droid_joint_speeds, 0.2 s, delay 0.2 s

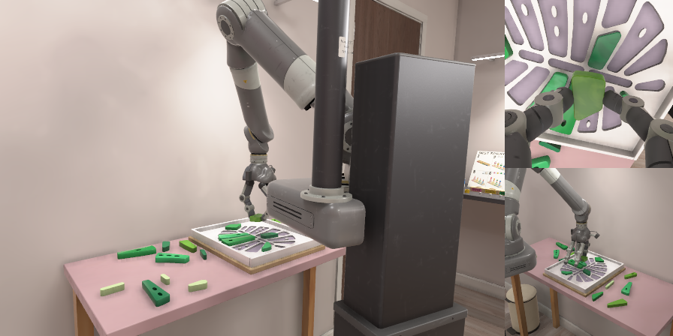R joints -54 41 -57 127 41 49 97, 472 37 969, -1 0 -100, -87 -49 1, 30, tips 0 -28 177, 30 125 156, 0 25 179, -30 126 155. Torso joints 859. Base. Camera -535 515 1259, 91 -41 -12, -41 -91 1

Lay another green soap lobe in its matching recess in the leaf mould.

[0.61, 0.29, 0.19, -0.13, 0.35, -0.01, -0.15, 0.90, 0.000, 0.000, 0.000, 0.000, 0.000, 0.000, 0.000, 0.000, 0.000, 0.000, 0.000, 0.000, 0.001, 0.000, 0.000, 0.00]
